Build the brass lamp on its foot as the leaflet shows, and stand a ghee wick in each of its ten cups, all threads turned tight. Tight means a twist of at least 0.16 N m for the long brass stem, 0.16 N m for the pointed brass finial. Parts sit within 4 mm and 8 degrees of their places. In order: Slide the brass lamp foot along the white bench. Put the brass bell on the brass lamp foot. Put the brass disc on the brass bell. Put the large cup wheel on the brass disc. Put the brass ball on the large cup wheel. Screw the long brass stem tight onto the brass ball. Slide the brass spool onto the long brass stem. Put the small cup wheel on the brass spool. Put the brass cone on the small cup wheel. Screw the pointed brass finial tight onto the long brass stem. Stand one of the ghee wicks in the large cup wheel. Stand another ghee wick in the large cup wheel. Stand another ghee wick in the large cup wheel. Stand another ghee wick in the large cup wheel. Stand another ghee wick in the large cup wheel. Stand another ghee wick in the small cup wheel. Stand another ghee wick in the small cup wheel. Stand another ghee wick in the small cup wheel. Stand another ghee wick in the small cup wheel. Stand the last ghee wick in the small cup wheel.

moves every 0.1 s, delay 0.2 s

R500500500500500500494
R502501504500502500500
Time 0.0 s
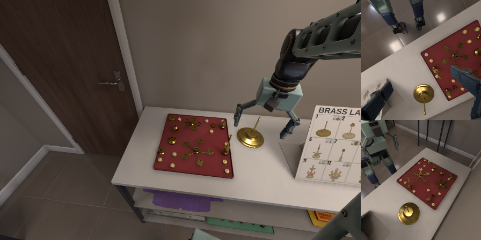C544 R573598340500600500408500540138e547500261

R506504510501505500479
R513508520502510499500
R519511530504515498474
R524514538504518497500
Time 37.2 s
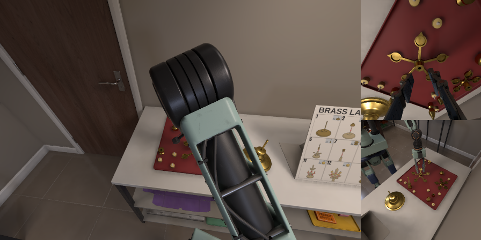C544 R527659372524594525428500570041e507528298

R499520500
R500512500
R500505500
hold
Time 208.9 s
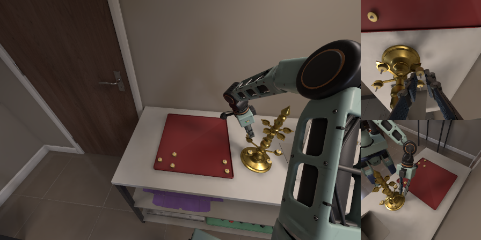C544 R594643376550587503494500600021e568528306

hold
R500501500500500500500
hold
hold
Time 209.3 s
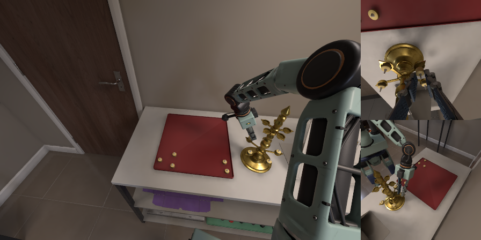C544 R595644374551586502497500600021e568529306

R499503501
R499507500
R500508500
R500507500
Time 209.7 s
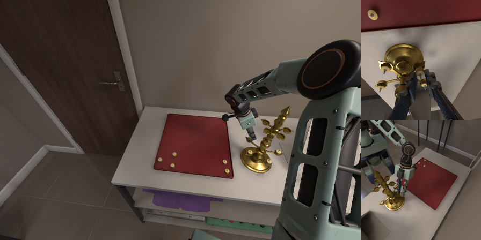C544 R595645374550586502496500600021e568529307

R500505500
R500503500500500500511
hold
hold
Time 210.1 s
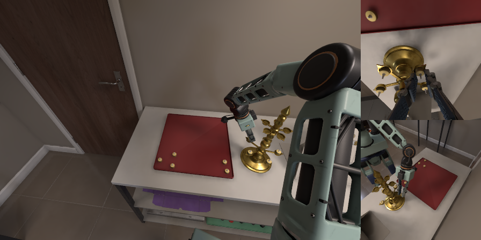C544 R595648374550586502496500600023e568530308

hold
hold
hold
R496493500
R492486499
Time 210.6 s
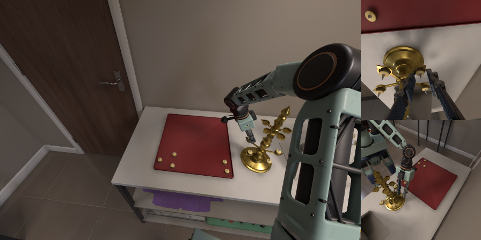C544 R595648374550586502496500600032e568530308

R489483498500495502500
R487484497499489504500
R481486489498481507500
R473489481497474510503e511475465
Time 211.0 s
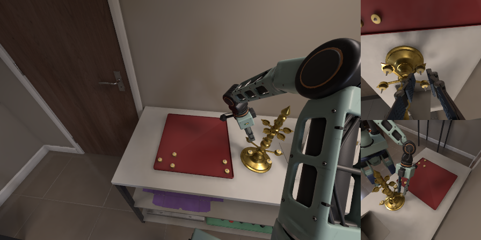C544 R591642374549587505491500600032e567525303

R471497473496471512500
R472508469494469512504
R473516467493467511500
R475519467491468510500
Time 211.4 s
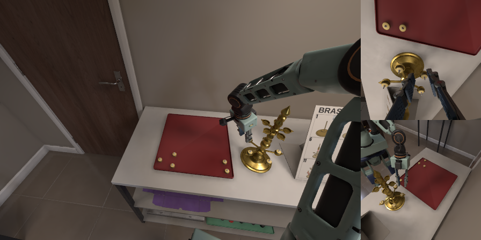C544 R580640365531594516453500588036e572516289

R477522466490468509500e529508491
R478525468489467508503
R481528471489469507500
R484528476489472505500
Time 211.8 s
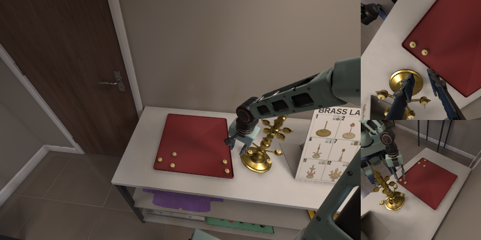C544 R569648350511599514417501556038e582517284

R490522485492480503500
R496514494495488502500
R499508498497493501500
R500505499
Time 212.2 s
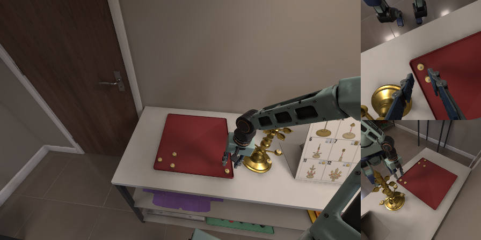C544 R563659342501600502403501523039e590525288

R500502499499499500500
hold
hold
R500510500
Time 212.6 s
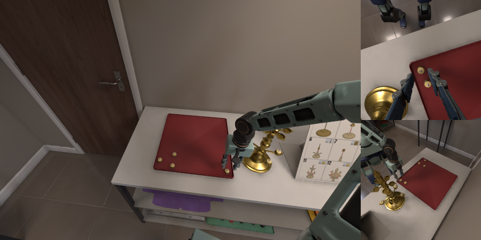C544 R563660341500600500402500518039e591527289

R500520500e502511512
R499522501e502513514
R499519501e501511512
R500512500e500506507
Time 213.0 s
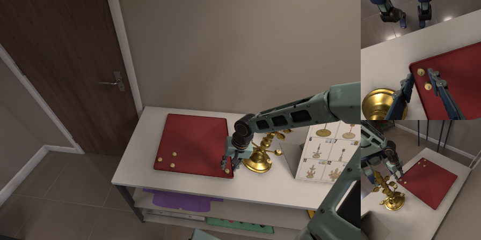C544 R563666341500600500402500518039e592531294

R501505500e500502503
hold
R500500500
hold
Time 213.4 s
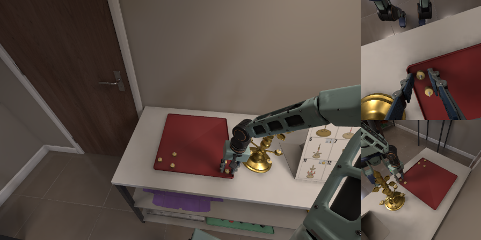C544 R563670342500600500402500518039e592533296

R499500500500500500481
hold
R500500500
hold
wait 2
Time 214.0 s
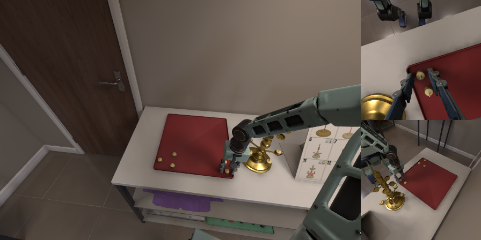C544 R563670342500600500402500518039e592533296

hold
hold
hold
hold
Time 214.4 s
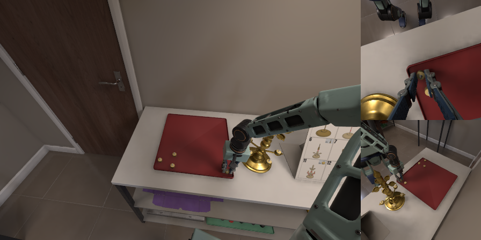C544 R563670342500600500402500518021e592533296

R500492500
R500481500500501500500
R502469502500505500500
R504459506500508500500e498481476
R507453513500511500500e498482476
